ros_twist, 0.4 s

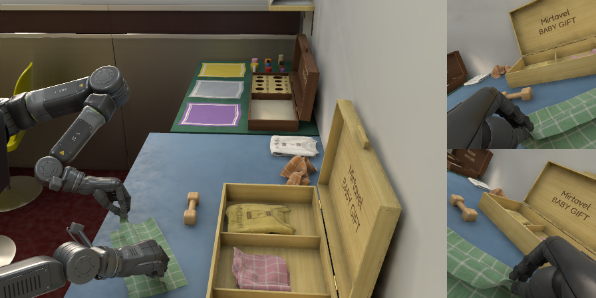R 579 -150 848, 20 36 -91, 79 49 37, 0, tips 14 37 126, 25 48 125, 7 51 127, -10 43 56, -22 42 51. L 447 45 857, 48 -17 -86, -82 -43 -37, 0, tips 16 -46 124, 25 -50 126, 6 -49 124, -10 -43 56, -22 -42 51. Base. Camera 804 -889 1561, -8 88 -47, 100 8 -1

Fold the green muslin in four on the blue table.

right_twist: {linear: {x: -0.024, y: -0.013, z: -0.051}, angular: {x: 0.01, y: -0.03, z: 0.00}}
right_gripper: {position: 0.000}
right_thumb: {thumb_x: 0.000, thumb_y: 0.000, thumb_z: 0.000}
right_index: {index_x: 0.000, index_y: 0.000, index_z: 0.000}
right_middle: {middle_x: 0.000, middle_y: 0.000, middle_z: 0.000}
right_ring: {ring_x: 0.000, ring_y: 0.000, ring_z: 0.000}
right_little: {little_x: 0.000, little_y: 0.000, little_z: 0.000}
left_twist: {linear: {x: -0.029, y: -0.018, z: -0.068}, angular: {x: 0.15, y: 0.02, z: 0.07}}
left_gripper: {position: 0.000}
left_thumb: {thumb_x: 0.000, thumb_y: 0.000, thumb_z: 0.000}
left_index: {index_x: 0.000, index_y: 0.000, index_z: 0.000}
left_middle: {middle_x: 0.000, middle_y: 0.000, middle_z: 0.000}
left_ring: {ring_x: 0.000, ring_y: 0.000, ring_z: 0.000}
left_little: {little_x: 0.000, little_y: 0.000, little_z: 0.000}
cmd_vel: {linear: {x: 0.000, y: 0.000}, angular: {z: 0.000}}
